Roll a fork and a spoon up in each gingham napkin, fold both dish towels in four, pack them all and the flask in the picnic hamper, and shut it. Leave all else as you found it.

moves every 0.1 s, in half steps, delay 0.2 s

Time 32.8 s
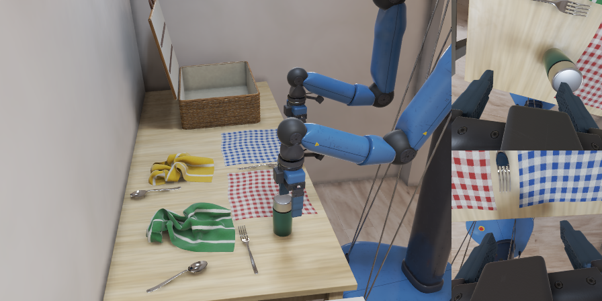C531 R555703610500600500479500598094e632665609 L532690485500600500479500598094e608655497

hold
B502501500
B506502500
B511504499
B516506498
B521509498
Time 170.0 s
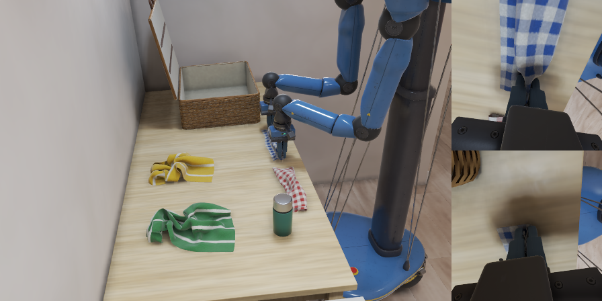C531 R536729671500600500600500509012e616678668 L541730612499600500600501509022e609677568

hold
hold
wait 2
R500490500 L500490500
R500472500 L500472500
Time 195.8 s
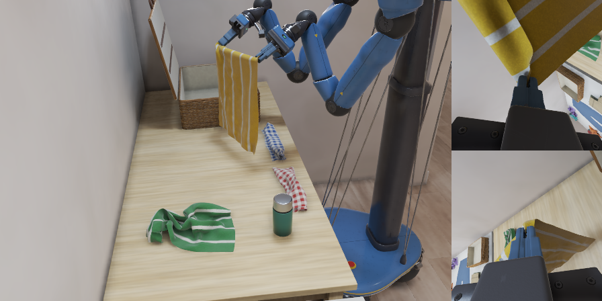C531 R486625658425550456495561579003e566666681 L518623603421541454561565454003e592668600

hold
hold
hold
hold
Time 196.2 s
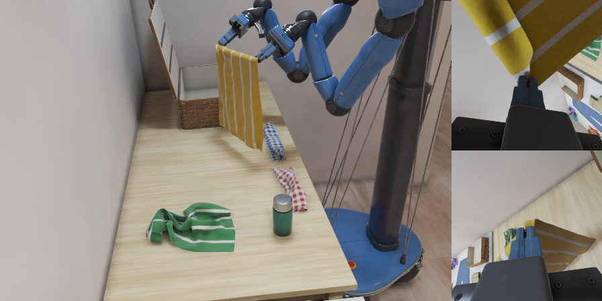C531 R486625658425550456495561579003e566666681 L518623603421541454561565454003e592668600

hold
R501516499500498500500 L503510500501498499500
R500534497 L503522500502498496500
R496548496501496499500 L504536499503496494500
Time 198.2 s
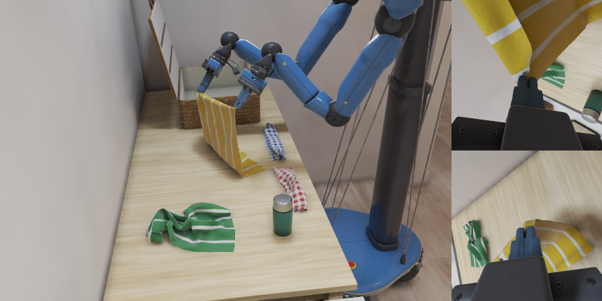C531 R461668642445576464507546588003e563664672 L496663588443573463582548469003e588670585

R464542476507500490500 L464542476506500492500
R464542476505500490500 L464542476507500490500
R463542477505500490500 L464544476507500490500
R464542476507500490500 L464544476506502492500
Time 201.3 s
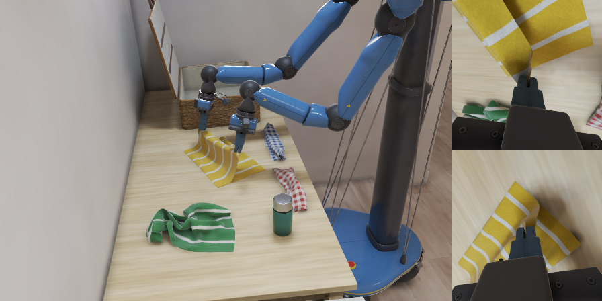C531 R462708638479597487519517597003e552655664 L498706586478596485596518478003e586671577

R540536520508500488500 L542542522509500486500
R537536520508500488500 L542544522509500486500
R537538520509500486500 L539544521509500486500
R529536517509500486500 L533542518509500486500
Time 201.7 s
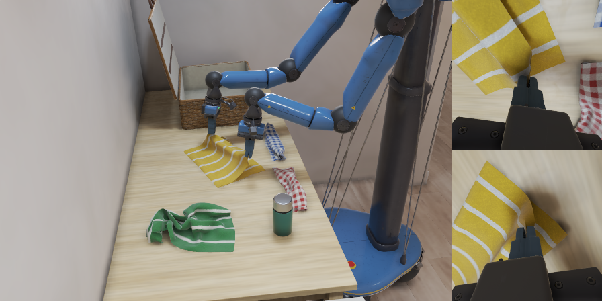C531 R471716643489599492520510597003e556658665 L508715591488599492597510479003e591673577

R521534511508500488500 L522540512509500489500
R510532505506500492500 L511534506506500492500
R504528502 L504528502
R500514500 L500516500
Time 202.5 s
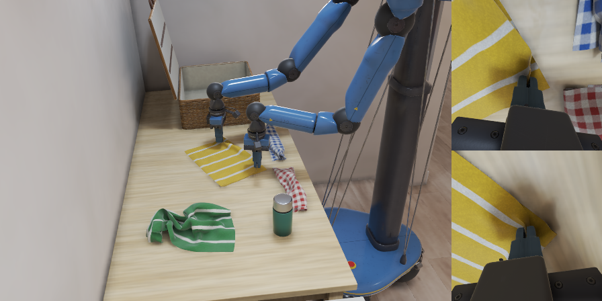C531 R478728646500600500521500598003e555658664 L516729595500600499598500479003e593674576

R500502500500500500539 L500500500500500500539
hold
hold
hold
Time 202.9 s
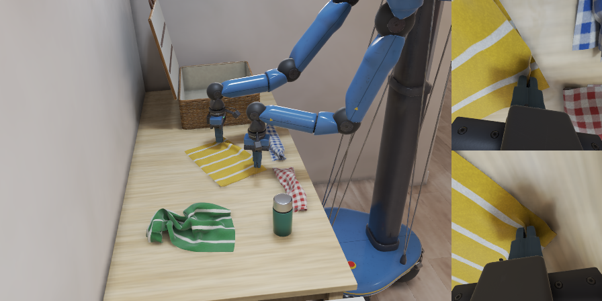C531 R478728646500600500521500598003e555658664 L516729595500600499598500479003e594674576

hold
hold
hold
hold
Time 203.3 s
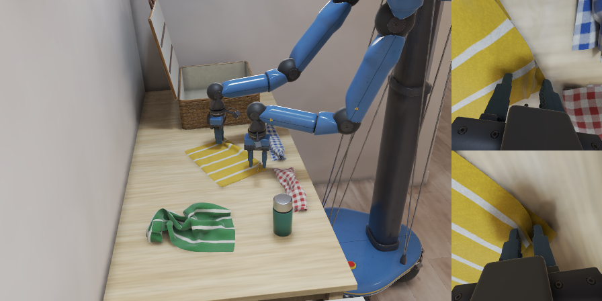C531 R478728647500600500521500598028e555658664 L516729595500600499598500479042e594674576

L500498500
hold
R501498501
R504492510 L504492499501500499500
R503484519 L510482499
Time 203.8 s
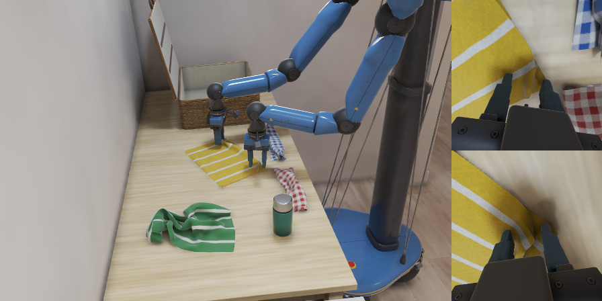C531 R478728647500600500521500598042e555658664 L516728595500600499598500479042e594674576

R505470514500502500500 L507470499
R506458503 L500464497
R504460496 L494466497
R503472492 L492474497
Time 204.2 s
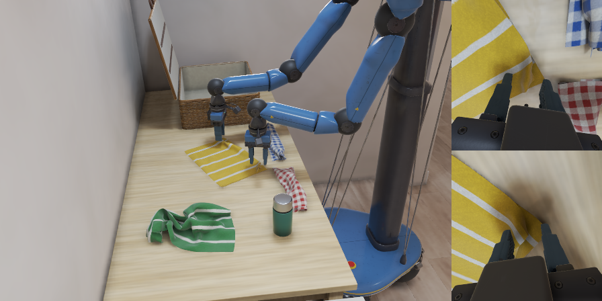C531 R479723649500600500521500598042e557659666 L517724594500600500598500479042e594674576

R502486496 L493486498
hold
hold
hold
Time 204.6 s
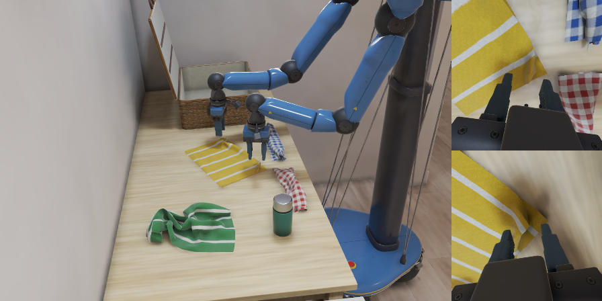C531 R479718648500600500521500598042e558660665 L515719594500600500598500479042e592673576

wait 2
R510496488500494500503 L486496488500510500503
R524492475500486500500 L470494473500520500500
R536490462500480500500 L458492463501526501500
R542490451500476500500 L449490457501532501500
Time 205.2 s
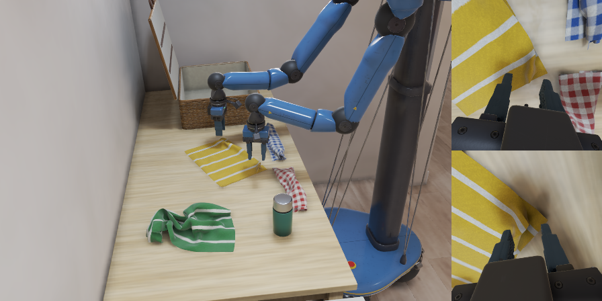C531 R481718647500600500518500598042e560661665 L513719592500600500597500474042e590672576

R545492442500476500500 L447490457500536500500
R548494437500476500500 L446494462500538500500
R549496433500474500500 L447496470499536501500
R548498428500472497500 L447498472499534501500
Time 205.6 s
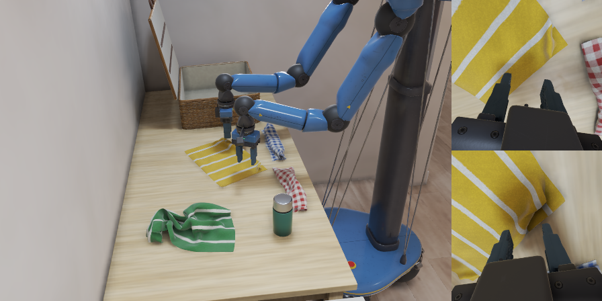C531 R490716635500600500501500600045e567665661 L502717583501600501587500451045e579668574

R550502419500470497500 L444500475500534500500
R552504409500468500500 L443502476501534501500
R553506405500468500500 L446504479500532503500
R551506407499470499500 L454506483499532501500
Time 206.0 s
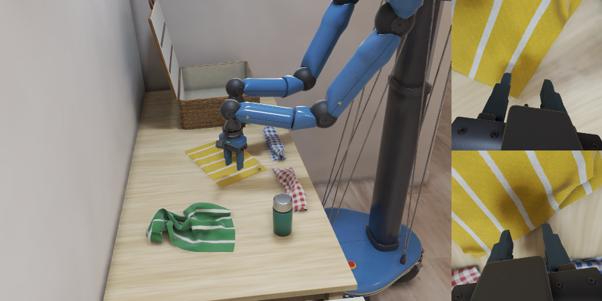C531 R501716618500600501478499598045e572666655 L490717577501600501571500429045e568661572

R544510418497472500500 L468508489499528501500
R537514434499476501500 L482512495501522501500
R527524453500480500500 L493522498501512501500
R518530470499486499500 L497528500
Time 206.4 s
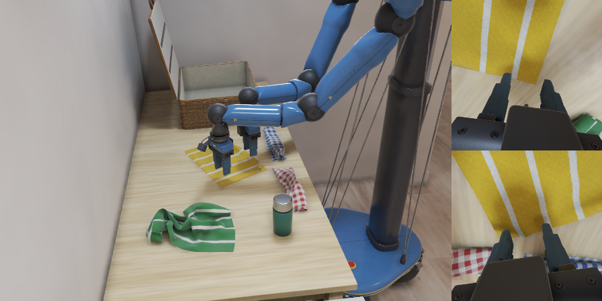C531 R511717601500600500459500591045e574665649 L482719574500600500555500416045e561656571

R509520486 L500520500
R502506496
L501500501
hold
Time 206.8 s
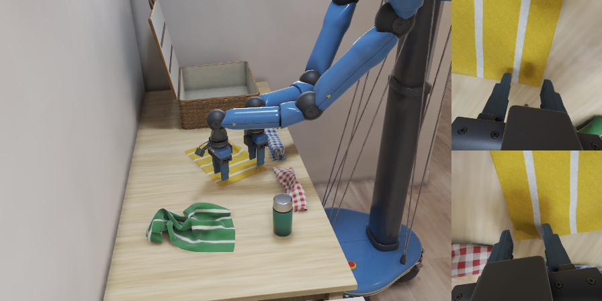C531 R515723593500600500450500586045e575664646 L480724574500600501550501413045e560655571

hold
hold
R501508501 L500506500
R503516503 L500514500499502499500
R504524504 L501522501
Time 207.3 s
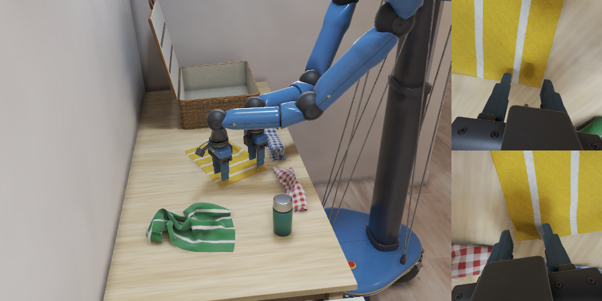C531 R515723593500600500450500586045e575664646 L481724574500600501550501414045e560655571

R506528503501500501500 L501524501
R506524503 L501520501
R504516502 L501514501499500501500
R501508501
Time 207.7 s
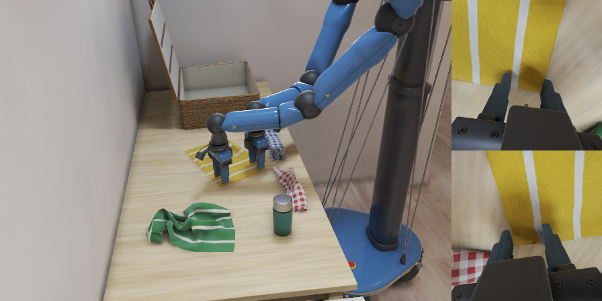C531 R515728594500600500450500587045e576665646 L481728574501600500550500413045e559654571

hold
L500500500
hold
R500500500
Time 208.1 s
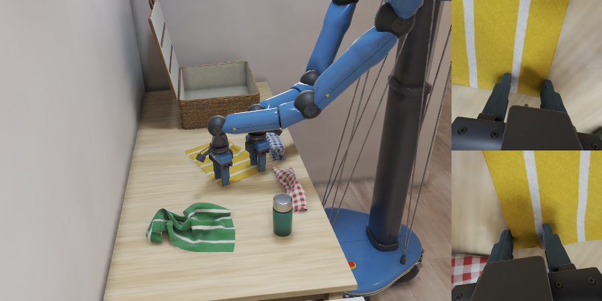C531 R516730594500600501450499586045e576665646 L481730574500600500550500413045e559654572

R501502501 L500502500
R501506501 L500504500
R500506500 L500506500
R499504499500500500497 L500506500500500500497
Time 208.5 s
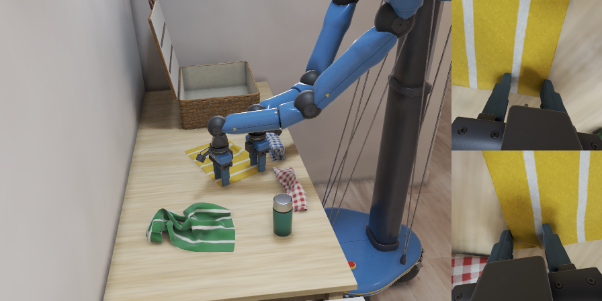C531 R516730594500600501450499586045e576665647 L481731574500600500550500413045e559654572

R500504500 L500506500500500500509
R500504500
R500504500500500500509
hold
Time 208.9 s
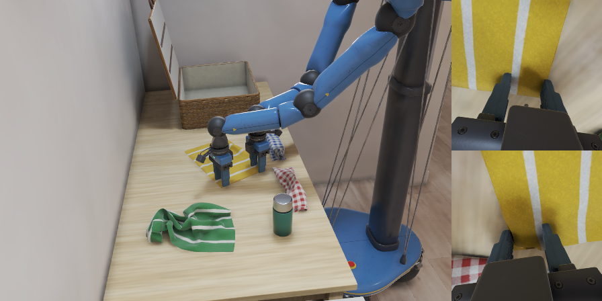C531 R516731594500600501450499587045e576665646 L481731574500600499550499413045e558653572

hold
hold
hold
hold
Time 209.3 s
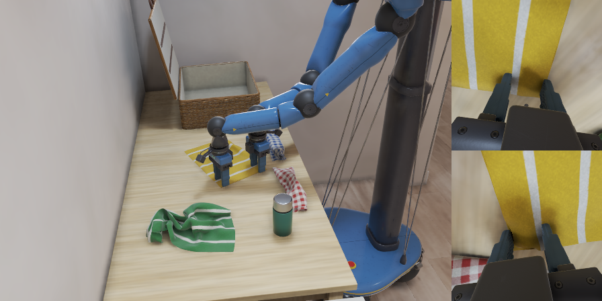C531 R516731594499600501450499587044e576665646 L481731574500600499550499413044e558653572

R500504500499500499497 L501506499500500500497
R500506500
hold
R500508500
R500508500500500500497 L500506500501500499497
hold
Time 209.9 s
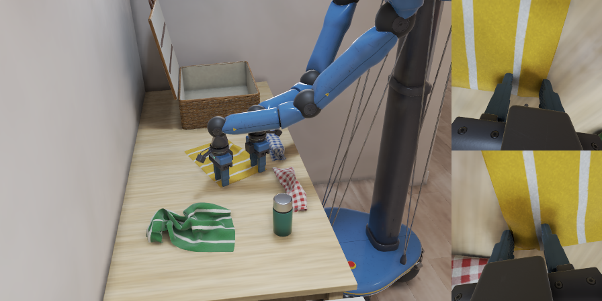C531 R516731594500600501450499587041e576665646 L481731574500600499550499413041e558653572

R500508500499500499497 L500508500500500500497
hold
R501508501499500499497 L500506500500500500497
hold
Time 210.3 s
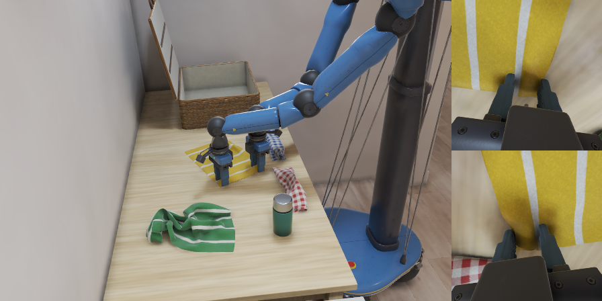C531 R516731594500600501450499587036e576665646 L481731574500600499550499413036e558653572

R501508499500500500497 L500508500501500501497
hold
R503508500499500499497 L500506500501500499497
hold
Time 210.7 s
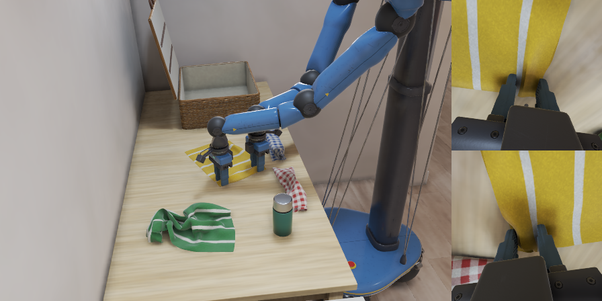C531 R516731594499600501450499587031e576665646 L481731574500600499550499413031e558653572

R501508501499500499497 L500506500500500500497
hold
R501508501499500499497 L501508501500500500497
hold
